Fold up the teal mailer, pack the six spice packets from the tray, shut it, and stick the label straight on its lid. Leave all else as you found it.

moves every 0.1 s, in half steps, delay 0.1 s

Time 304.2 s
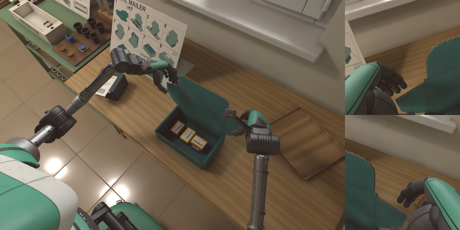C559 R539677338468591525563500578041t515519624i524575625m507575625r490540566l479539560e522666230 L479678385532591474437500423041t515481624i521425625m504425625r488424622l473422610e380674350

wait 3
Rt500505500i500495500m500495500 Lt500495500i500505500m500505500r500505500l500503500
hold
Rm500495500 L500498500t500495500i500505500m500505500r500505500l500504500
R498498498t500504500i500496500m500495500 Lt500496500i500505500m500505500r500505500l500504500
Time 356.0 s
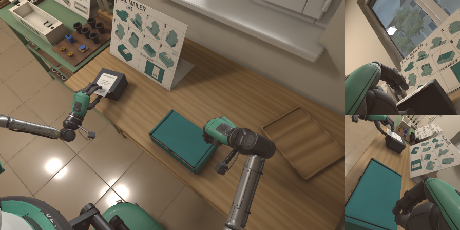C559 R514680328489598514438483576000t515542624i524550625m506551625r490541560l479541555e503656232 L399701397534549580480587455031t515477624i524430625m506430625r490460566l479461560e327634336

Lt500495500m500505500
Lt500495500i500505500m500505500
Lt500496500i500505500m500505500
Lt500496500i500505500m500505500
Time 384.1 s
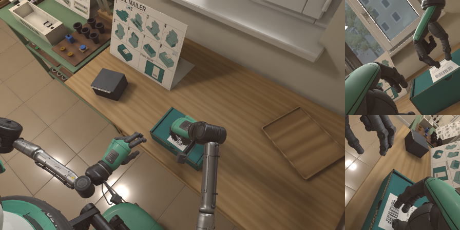C559 R490692335495600505429493571028t515526625i525569627m506570626r490541562l479539556e497659238 L449692329541575552454567441044t515483625i523423626m506424626r490460566l479461560e346658330

R552454444509506507500r500500502 L473478518
R555462436509518507500r500500502l500500501 L474478522
R557470432507530508500 L475478520
R557478430507538508500r500499501 L485486511
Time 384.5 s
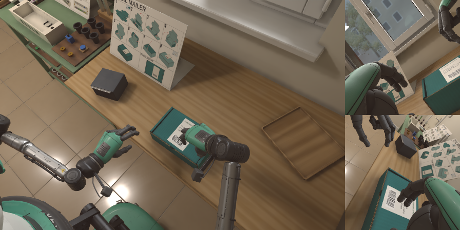C559 R501683322491599513437485576046t515516624i524577625m506578626r490541565l478539559e501660225 L444687334541575552454567441046t515484625i523422626m506423626r490460566l479461560e339652333

R557480428508544505500
R559482427508546505500r500499501
R553484432506542506500
R533490459504526504500
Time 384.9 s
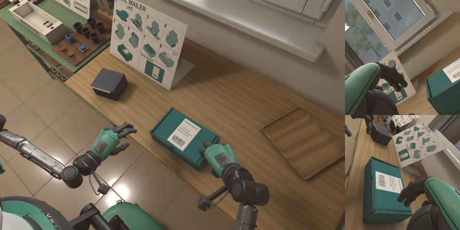C559 R514678307492597522466477591047t515516624i524577625m506578626r490540566l478539559e501662203 L442686335541575552454567441047t515484625i523422626m506423626r490460566l479461560e337649334

R511496487
hold
hold
hold
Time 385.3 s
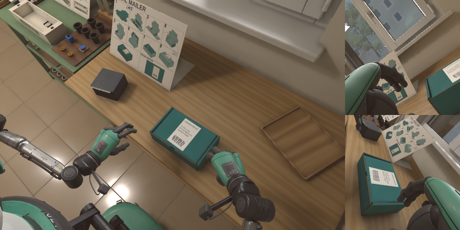C559 R516677304493597524473475593047t515516624i524577625m506578626r490540566l478539559e500662196 L442686335541575552454567441047t515484625i523422626m506423626r490460566l479461560e337649334

hold
L498498498
L498498496
L498498498
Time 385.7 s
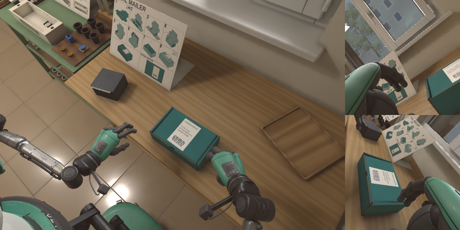C559 R516677304493597524473475593047t515516624i524577625m506578626r490540566l478539559e500662197 L442686335541575552454567441047t515484625i523422626m506423626r490460566l479461560e337649334

hold
R500500500
hold
hold
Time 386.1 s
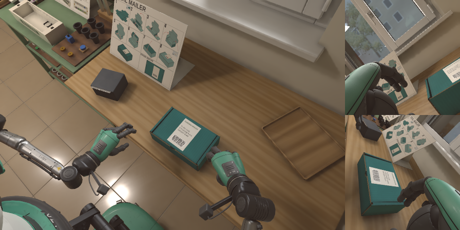C559 R516677304493597524473475593047t515516624i524577625m506578626r490540566l478539559e500662197 L442686334541575552454567441047t515484625i523422626m506423626r490460566l479461560e337649334

hold
hold
hold
hold
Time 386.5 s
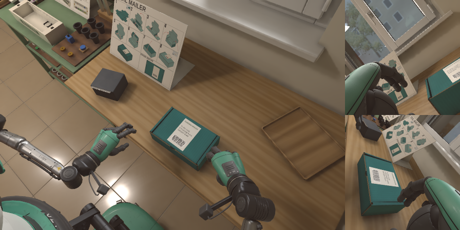C559 R516677304493597524473475593047t515516624i524577625m506578626r490540566l478539559e500662197 L442686334541575552454567441047t515484625i523422626m506423626r490460566l479461560e337649334

done
